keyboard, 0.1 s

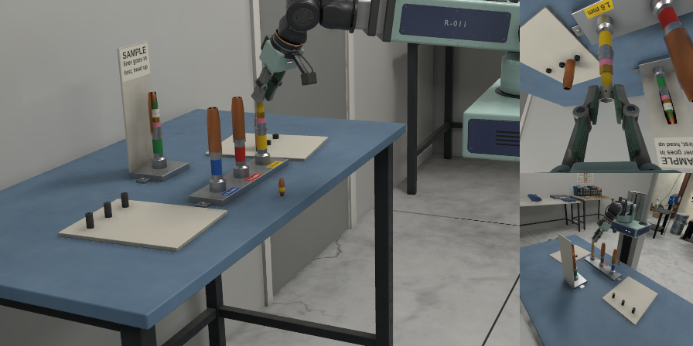R -10 373 1798, -38 83 41, -73 0 -68, 19. Camera 1388, -1 29 96, 100 5 0

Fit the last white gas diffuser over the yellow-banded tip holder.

> a1 w1 x9
